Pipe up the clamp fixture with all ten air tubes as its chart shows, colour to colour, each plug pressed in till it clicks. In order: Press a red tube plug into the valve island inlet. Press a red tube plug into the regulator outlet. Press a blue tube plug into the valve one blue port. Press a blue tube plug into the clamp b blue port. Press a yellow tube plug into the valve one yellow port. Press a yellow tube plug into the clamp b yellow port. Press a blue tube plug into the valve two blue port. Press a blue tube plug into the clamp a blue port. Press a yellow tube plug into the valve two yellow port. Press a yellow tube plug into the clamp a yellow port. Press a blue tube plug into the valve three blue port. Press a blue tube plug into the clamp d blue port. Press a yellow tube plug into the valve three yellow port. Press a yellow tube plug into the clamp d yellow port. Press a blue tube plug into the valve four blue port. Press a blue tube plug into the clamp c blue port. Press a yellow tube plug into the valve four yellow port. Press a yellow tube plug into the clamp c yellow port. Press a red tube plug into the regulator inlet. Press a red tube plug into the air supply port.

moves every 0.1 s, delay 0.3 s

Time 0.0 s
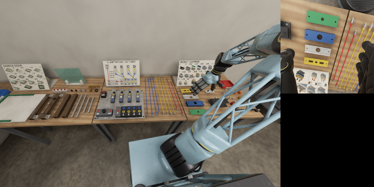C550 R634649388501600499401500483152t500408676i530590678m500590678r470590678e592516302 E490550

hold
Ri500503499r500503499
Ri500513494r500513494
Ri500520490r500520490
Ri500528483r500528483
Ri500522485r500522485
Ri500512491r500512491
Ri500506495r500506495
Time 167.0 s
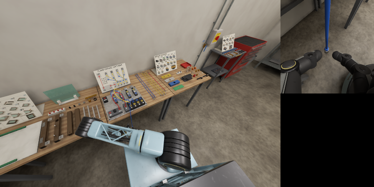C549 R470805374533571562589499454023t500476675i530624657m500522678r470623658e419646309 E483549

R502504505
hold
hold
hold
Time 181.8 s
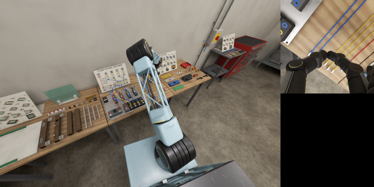C549 R536691470493599509546495589000t500489676i530613666m500508678r470613666e498561373 E483549

R525544517500525493500
R518541512500518495500
R510535507500511497500
R503525503501505498500
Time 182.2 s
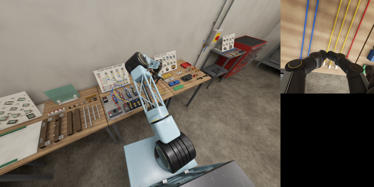C549 R551709478508599509580488558000t500488675i530610668m500508678r470610668e493582383 E483549

R501516500
R500508500m500497499
R500503500
hold
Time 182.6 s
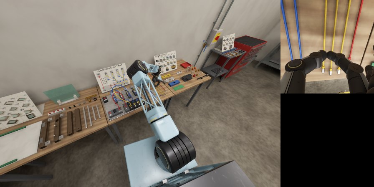C549 R555722481514599507587484546000t500488676i530610668m500508678r470610668e494598388 E483549

hold
R500504499t500502499
R501510499
R501519499e501514504
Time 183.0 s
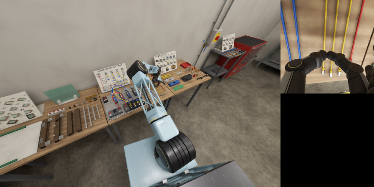C549 R555724481514599508587484546000t500488676i530610668m500508678r470610668e494599389 E483549

R502525500e503519506
R501526499e503519506
R501522499500501500500e503514504
R501516498e502511503
